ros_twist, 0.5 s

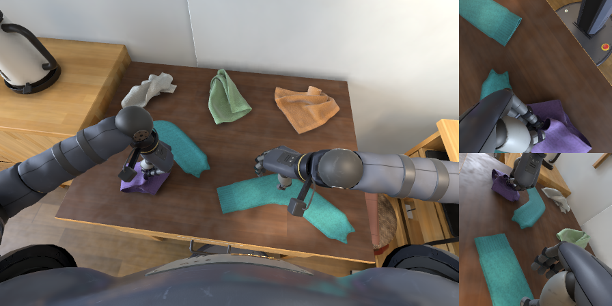R 336 -110 892, 0 0 -100, 66 75 0, 45, tips 15 17 124, 21 76 125, 4 77 125, -13 77 121, -28 79 110. L 373 235 858, 3 62 -79, 4 78 62, 0, tips 15 -39 125, 21 -51 126, 2 -48 126, -13 -47 122, -28 -49 109. Base. Head 0 62. Camera 114 0 1457, 47 0 -88, 0 -100 0

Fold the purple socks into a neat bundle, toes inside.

right_twist: {linear: {x: 0.000, y: 0.000, z: 0.000}, angular: {x: 0.00, y: 0.00, z: 0.00}}
right_gripper: {position: 0.045}
right_thumb: {thumb_x: 0.000, thumb_y: 0.000, thumb_z: 0.000}
right_index: {index_x: 0.000, index_y: 0.000, index_z: 0.000}
right_middle: {middle_x: 0.000, middle_y: 0.000, middle_z: 0.000}
right_ring: {ring_x: 0.000, ring_y: 0.000, ring_z: 0.000}
right_little: {little_x: 0.000, little_y: 0.000, little_z: 0.000}
left_twist: {linear: {x: -0.003, y: -0.031, z: -0.021}, angular: {x: -0.10, y: 0.01, z: -0.16}}
left_gripper: {position: 0.000}
left_thumb: {thumb_x: 0.000, thumb_y: 0.000, thumb_z: 0.000}
left_index: {index_x: 0.000, index_y: 0.000, index_z: 0.000}
left_middle: {middle_x: 0.000, middle_y: 0.000, middle_z: 0.000}
left_ring: {ring_x: 0.000, ring_y: 0.000, ring_z: 0.000}
left_little: {little_x: 0.000, little_y: 0.000, little_z: 0.000}
cmd_vel: {linear: {x: 0.000, y: 0.000}, angular: {z: 0.000}}
head: {pan: 0.00, tilt: 0.00}
